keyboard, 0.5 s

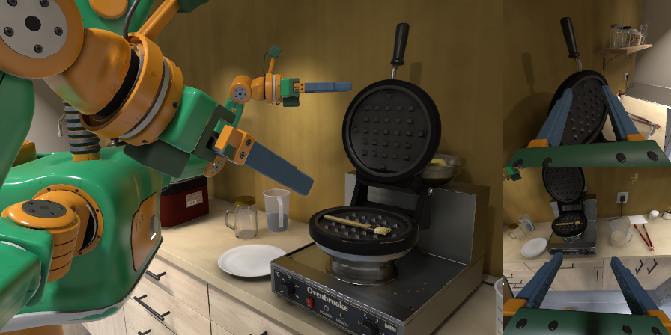R 8 77 355, 57 50 66, 67 18 -72, 80. L 203 11 843, 99 2 -13, -13 -6 -99, 49. Camera 495, -1 21 98, 100 5 0

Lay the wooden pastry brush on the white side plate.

L> a22 f80 s30 i8 e12 j15 x3
